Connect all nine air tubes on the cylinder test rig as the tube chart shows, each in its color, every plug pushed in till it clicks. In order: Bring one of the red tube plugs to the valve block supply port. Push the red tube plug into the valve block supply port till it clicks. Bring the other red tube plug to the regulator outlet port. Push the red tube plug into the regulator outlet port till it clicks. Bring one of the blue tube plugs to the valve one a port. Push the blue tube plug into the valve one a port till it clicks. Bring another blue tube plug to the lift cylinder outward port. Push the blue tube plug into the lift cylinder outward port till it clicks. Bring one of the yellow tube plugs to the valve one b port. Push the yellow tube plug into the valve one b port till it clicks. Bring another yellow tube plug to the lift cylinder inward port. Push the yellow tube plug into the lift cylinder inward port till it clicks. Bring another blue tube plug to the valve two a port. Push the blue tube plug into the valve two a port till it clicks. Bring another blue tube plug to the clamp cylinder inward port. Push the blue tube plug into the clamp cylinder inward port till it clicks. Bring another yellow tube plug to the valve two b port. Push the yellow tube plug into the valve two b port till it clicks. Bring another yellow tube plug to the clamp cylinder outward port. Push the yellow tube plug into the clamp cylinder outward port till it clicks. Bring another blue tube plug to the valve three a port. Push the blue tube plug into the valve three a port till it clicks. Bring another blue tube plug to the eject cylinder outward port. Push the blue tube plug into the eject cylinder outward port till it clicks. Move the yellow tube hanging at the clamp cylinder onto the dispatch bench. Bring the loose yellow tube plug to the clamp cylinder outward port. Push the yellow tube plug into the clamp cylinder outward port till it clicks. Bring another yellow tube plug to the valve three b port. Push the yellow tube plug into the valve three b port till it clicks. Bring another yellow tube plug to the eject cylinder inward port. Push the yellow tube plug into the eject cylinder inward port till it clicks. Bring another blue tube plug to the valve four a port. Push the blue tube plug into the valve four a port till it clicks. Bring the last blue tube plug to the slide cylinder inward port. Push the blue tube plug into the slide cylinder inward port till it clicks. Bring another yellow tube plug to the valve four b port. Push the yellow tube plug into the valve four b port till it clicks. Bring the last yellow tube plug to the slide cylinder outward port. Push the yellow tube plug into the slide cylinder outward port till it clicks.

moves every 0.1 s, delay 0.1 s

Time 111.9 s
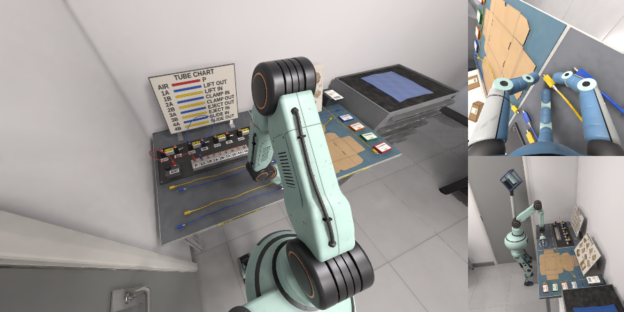C553 R570675347570567524437575478027t500479647i518511647m482510646e526547327 E480553

hold
hold
Ri500503501m499503501
hold
Rt500506500i495500501m504500501
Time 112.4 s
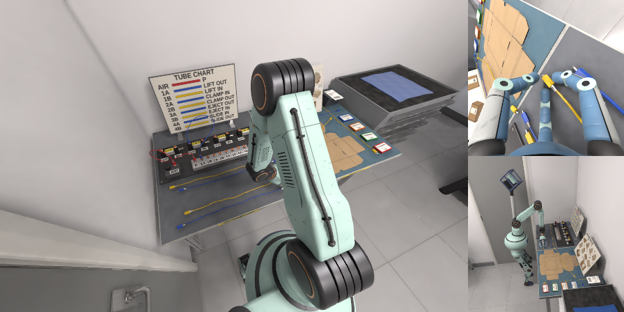C553 R570676347570567524437575478025t500479647i518509646m482509646e526548328 E480553

R501502501t500505499i496500499m503500499
Rt500514494i482492491m517492491
R501502500t500524486i469484478m531484479
Rt500528481i465481469m535481470
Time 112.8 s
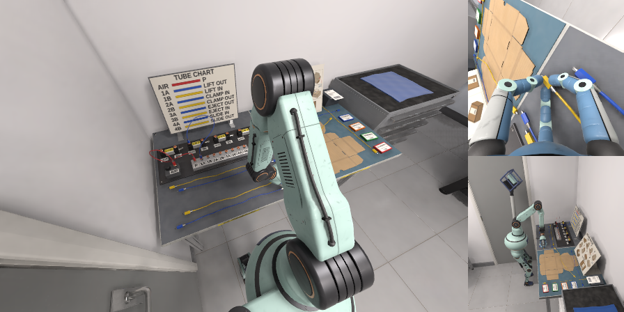C553 R570676347570567524437575478006t500490643i510504643m489504643e526548328 E480553

Rt500519486i468485472m532485472
hold
Ri468485471
hold
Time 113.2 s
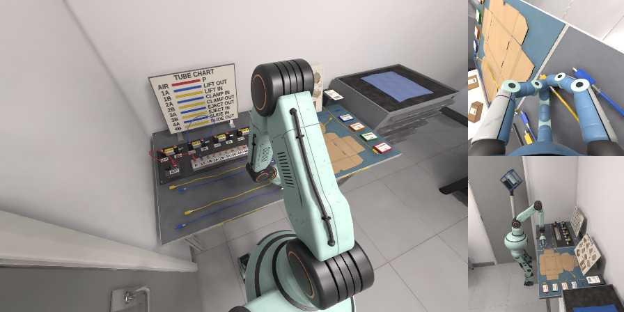C553 R570677347570567524437575478000t500496640i510502643m490502643e526548328 E480553

R500498500
R500495500
R500489500
R500484500
R500484500
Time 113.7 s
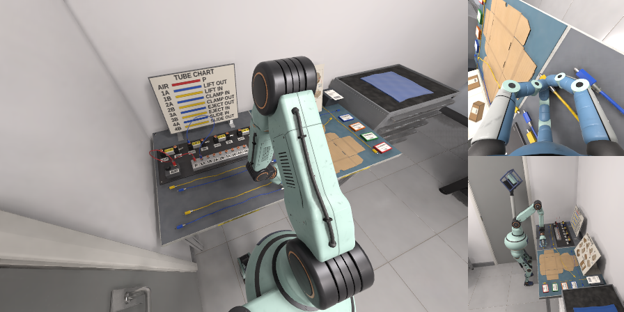C553 R570674347570567524437575478000t500496640i510502643m490502643e527546326 E480553

R500486501
R500491500
hold
hold
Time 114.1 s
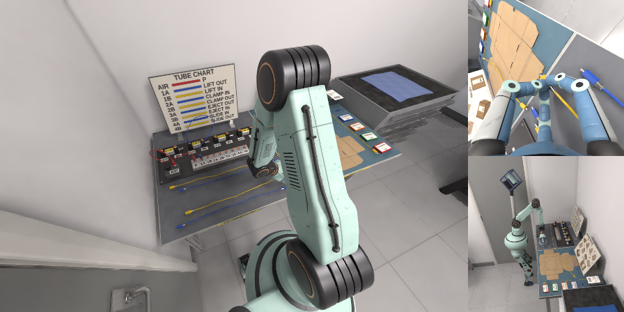C553 R570668347570567524437575478000t500496640i510502643m490502643e528541322 E480553

hold
R498486501500500502500
R496470502499501504500
R489457504497502509500
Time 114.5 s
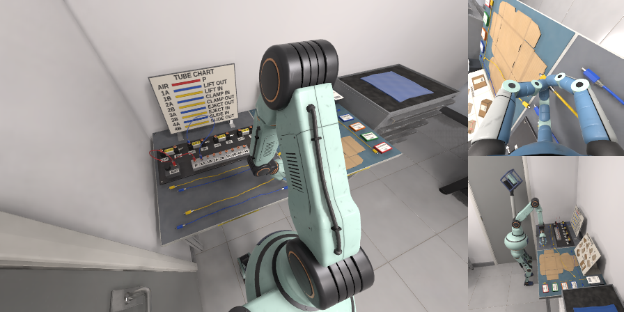C553 R570664347569568524436573478000t500496640i510502643m490502643e529538320 E480553

R480452507495503514500
R468452511493503519500
R459456514492503522500
R451463517492504524500
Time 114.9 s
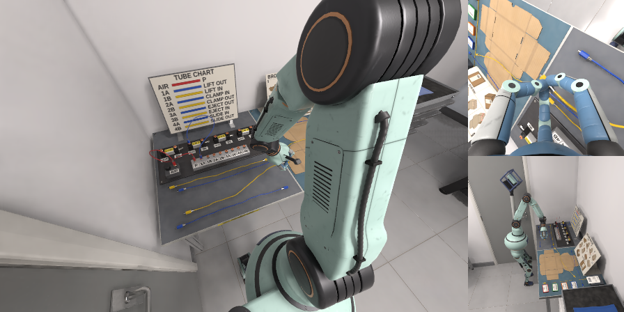C553 R559645351553583516420555476000t500496640i510502643m490502643e536521299 E480553

R446470518492504525500
R442477519493504527500
R442483519493504528500
R441489519493504528500
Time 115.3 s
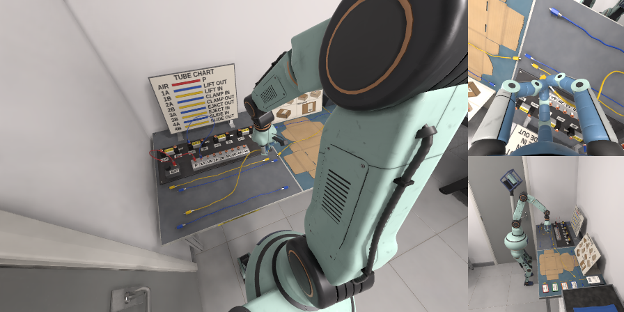C553 R535633358520598505405520478000t500496640i510502643m490502643e539516290 E480553

R441494518493504528500
R440500518493505529500
R440505518494505530500
R441511518495504530500
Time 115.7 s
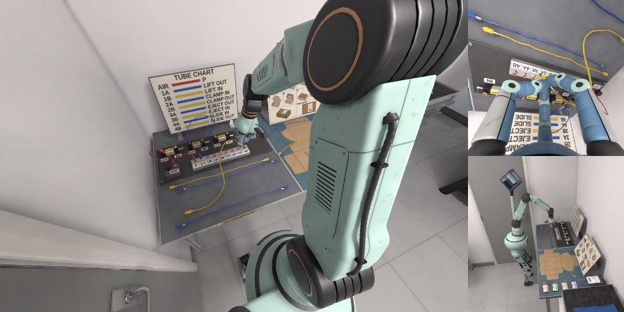C553 R508631366479598496404479484000t500496639i510502643m490502643e537520297 E480553

R444516517496504529500
R444524516496505529500
R448531514497505528500
R458537511498504521500
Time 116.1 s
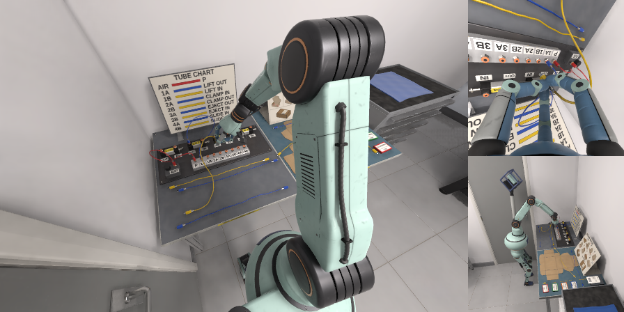C553 R483638373442581494419442492000t500496639i510502643m490502643e534529311 E480553

R470539508499502513500
R483534504499501507500
R494524501500501503500
R498514500
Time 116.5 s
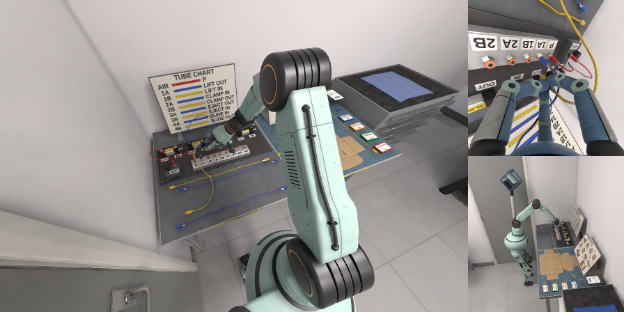C553 R472652376429570494430429494000t500496639i510502643m490502643e530542324 E480553

R499507499
hold
R500501500
hold
hold
